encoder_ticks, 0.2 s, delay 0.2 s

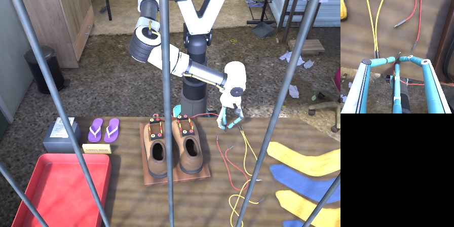R joints 88 15 -113 91 -93 67 14, 446 47 824, 0 0 -100, -46 -89 0, 16, tips 0 -14 199, 12 7 200, -13 7 200. Torso joints 399. Base. Camera 1298 -305 1835, -69 8 -72, 14 99 -2
3055,2223,765,3086,986,2808,2212,16,0,-14,199,12,7,200,-13,7,200,399,0,0,2048

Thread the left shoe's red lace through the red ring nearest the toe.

3041,2218,760,3076,975,2799,2212,16,0,-14,200,13,8,200,-12,7,200,398,0,0,2048
